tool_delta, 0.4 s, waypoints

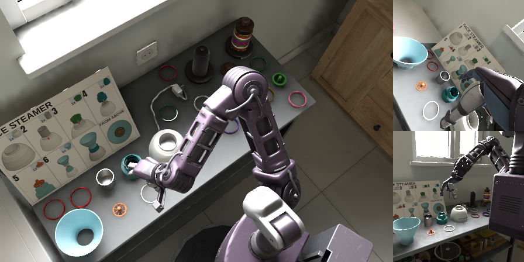R -70 1080 317, 0 100 0, -84 0 53, 81, tips 13 -10 103, 20 89 104, 5 90 105, -9 34 61, -18 31 57. Base. Camera 1306, 6 91 40, 100 -7 0

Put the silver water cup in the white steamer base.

R502510507500500496495t500505501i500492501m500495500r500500494l500501494 B500500500
